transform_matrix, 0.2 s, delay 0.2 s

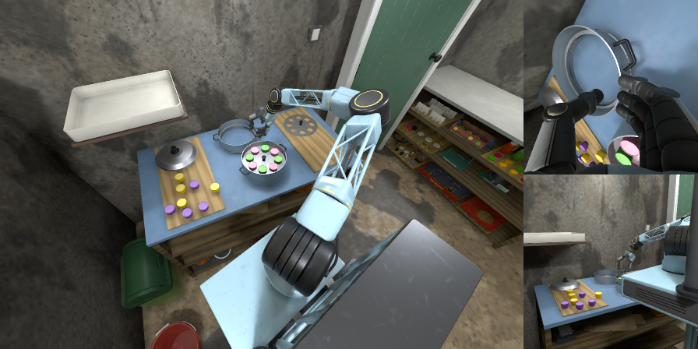R 775 -395 119, 40 28 -87, -72 -49 -49, 23, tips 0 -25 176, 30 21 178, 0 22 178, -30 22 179. Camera -1 157 925, 48 -37 -80, -61 -79 0
matrix: 0.559 -0.724 0.403 0.775 -0.829 -0.487 0.275 -0.395 -0.003 -0.488 -0.873 0.119; gripper: 0.023; thumb: 0.000 -0.025 0.176; index: 0.030 0.021 0.178; middle: 0.000 0.022 0.178; ring: -0.030 0.022 0.179

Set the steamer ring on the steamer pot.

matrix: 0.560 -0.724 0.403 0.773 -0.829 -0.487 0.275 -0.395 -0.003 -0.488 -0.873 0.112; thumb: 0.000 -0.024 0.176; index: 0.030 0.022 0.178; ring: -0.030 0.022 0.178
